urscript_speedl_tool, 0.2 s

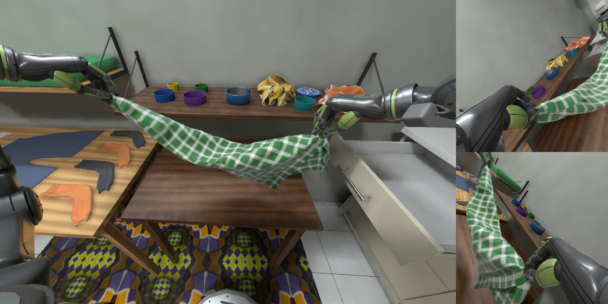R 248 224 355, -21 93 28, -56 -35 75, 0, tips 15 38 124, 22 49 125, 4 50 125, -13 47 122, -28 49 109. L -318 147 393, 28 89 37, -53 46 -71, 0, tips 21 -55 120, 20 -69 125, 4 -43 122, -13 -54 121, -28 -56 109. Base. Head 10 40. Camera 1342, 0 64 76, 100 0 0

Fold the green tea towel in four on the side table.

speedl(in_tool([-0.064, -0.038, -0.101, -0.11, 0.00, 0.04]), a=5) # right
rq_move(255) # right
set_thumb([0.000, 0.000, 0.000]) # right
set_index([0.000, 0.000, 0.000]) # right
set_middle([0.000, 0.000, 0.000]) # right
set_ring([0.000, 0.000, 0.000]) # right
set_little([0.000, 0.000, 0.000]) # right
speedl(in_tool([0.003, 0.030, 0.030, -0.07, 0.06, 0.05]), a=5) # left
rq_move(255) # left
set_thumb([0.000, 0.000, 0.000]) # left
set_index([0.000, 0.000, 0.000]) # left
set_middle([0.000, 0.000, 0.000]) # left
set_ring([0.000, 0.000, 0.000]) # left
set_little([0.000, 0.000, 0.000]) # left
set_base([0.000, 0.000, 0.00])
set_head([0.00, 0.00])
